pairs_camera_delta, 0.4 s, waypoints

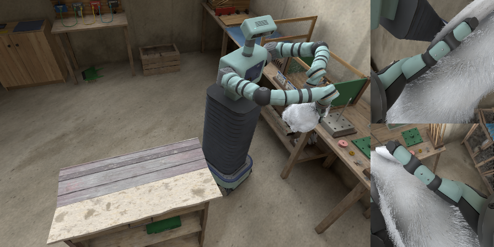R 682 -62 1282, -25 3 97, 57 81 13, 81, tips 103 3 28, 18 106 96, 2 104 101. L 668 -77 1299, 26 97 3, 57 -13 -81, 81, tips 103 -3 28, 19 -107 95, 5 -113 95. Base. Camera 1241, 0 -71 -71

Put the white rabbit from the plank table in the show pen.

R: position x=+2 y=-11 z=+5 rotation rx=-0.4 ry=+0.0 rz=-0.9 grip=-7 thumb thumb_x=+0 thumb_y=-1 thumb_z=+1 index index_x=+0 index_y=-13 index_z=+7 middle middle_x=+1 middle_y=-14 middle_z=+4 | L: position x=+10 y=-3 z=-5 rotation rx=+0.0 ry=-0.5 rz=+0.0 grip=-1 thumb thumb_x=+0 thumb_y=+0 thumb_z=+0 index index_x=-1 index_y=+11 index_z=+6 middle middle_x=-2 middle_y=+16 middle_z=+7 | base forward=+15 left=+28 turn_left=+6.1
